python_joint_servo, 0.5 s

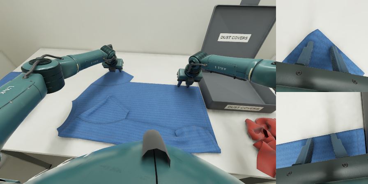R joints 83 25 -109 60 -94 57 -141, 626 -202 816, 25 0 -97, 1 -100 0, 40. L joints 75 16 -95 37 -108 46 -150, 719 210 819, 50 1 -87, 0 -100 -2, 40. Torso joints 394. Base. Head 6 49. Camera 106 8 1319, 66 7 -75, 10 -99 0
right.servo_j([1.449, 0.445, -1.897, 1.054, -1.647, 0.988, -2.463])
right.gripper.move(0.040)
left.servo_j([1.305, 0.283, -1.655, 0.653, -1.885, 0.807, -2.612])
left.gripper.move(0.040)
torso.move(0.394)
base.move(0.000, 0.000, 0.000)
head.move(0.102, 0.850)

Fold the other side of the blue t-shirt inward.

right.servo_j([1.442, 0.439, -1.898, 1.042, -1.645, 0.985, -2.468])
left.servo_j([1.292, 0.247, -1.644, 0.580, -1.864, 0.793, -2.659])
